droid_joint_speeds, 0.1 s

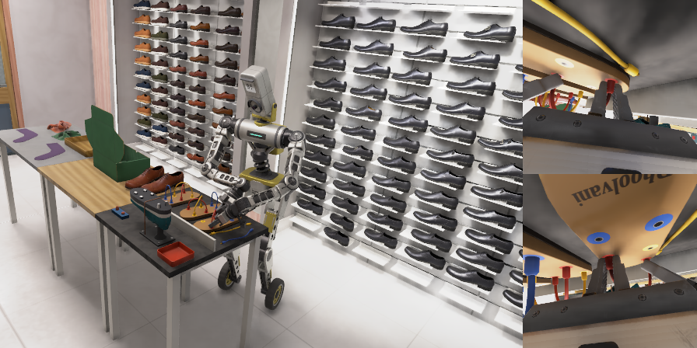R joints 38 1 -72 86 -10 -101 90, 470 -5 36, 66 -32 -69, 43 90 -1, 12. L joints 54 17 -55 51 94 -64 -72, 564 35 39, 7 -72 -69, 100 9 0, 12. Torso joints 436. Base. Camera 1949 913 944, -85 -39 -36, -45 89 10

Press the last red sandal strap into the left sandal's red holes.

[0.00, 0.02, 0.02, 0.10, -0.01, -0.07, -0.02, 0.76, 0.00, 0.05, 0.00, 0.16, -0.04, -0.01, 0.12, 0.76, 0.003, 0.000, 0.000, 0.00]
